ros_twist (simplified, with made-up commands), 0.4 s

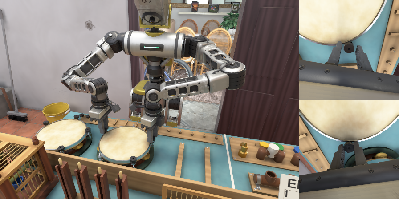R 403 -144 881, 0 0 -100, 100 -5 0, 22. L 402 78 880, 0 0 -100, -96 28 0, 33. Base. Camera 998 214 1398, -85 -21 -48, -25 97 0

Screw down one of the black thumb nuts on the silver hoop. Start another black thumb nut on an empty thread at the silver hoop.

right_twist: {linear: {x: 0.000, y: 0.000, z: 0.000}, angular: {x: 0.00, y: 0.00, z: -0.07}}
right_gripper: {position: 0.000}
left_twist: {linear: {x: 0.000, y: 0.000, z: 0.000}, angular: {x: 0.00, y: 0.00, z: 0.00}}
left_gripper: {position: 0.000}
cmd_vel: {linear: {x: 0.000, y: 0.000}, angular: {z: 0.000}}
